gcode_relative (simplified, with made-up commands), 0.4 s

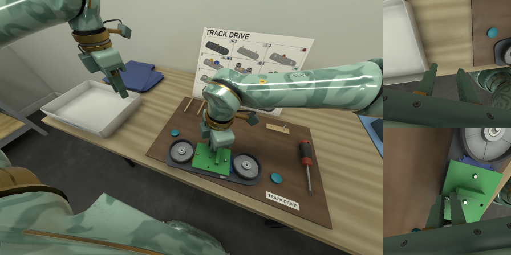R 402 43 60, 0 0 -100, -82 -57 0, 12. L 408 351 191, 0 0 -100, -39 -92 0, 35. Base. Camera 177 28 424, 59 23 -78, 36 -93 0

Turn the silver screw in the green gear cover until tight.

T1 G91 G1 X-0.6 Y-0.1 Z0.2 A-0.1 B-0.3 C50.3 S11.4
